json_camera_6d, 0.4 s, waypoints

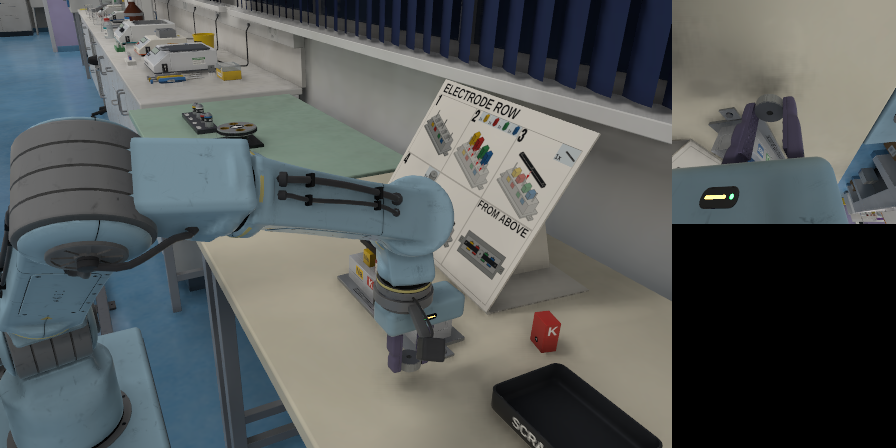R 78 168 695, 0 91 43, -90 18 -39, 29. Base. Camera 484, -1 -90 -43
{"arm": {"position": [0.078, 0.168, 0.695], "rotation": [0.428, 0.385, -0.818, -0.904, 0.180, -0.388], "gripper": 0.029}, "base": [0.000, 0.000, 0.000]}

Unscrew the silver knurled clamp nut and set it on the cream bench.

{"arm": {"position": [0.078, 0.184, 0.702], "rotation": [0.429, 0.384, -0.818, -0.903, 0.184, -0.388], "gripper": 0.000}, "base": [0.000, 0.000, 0.000]}
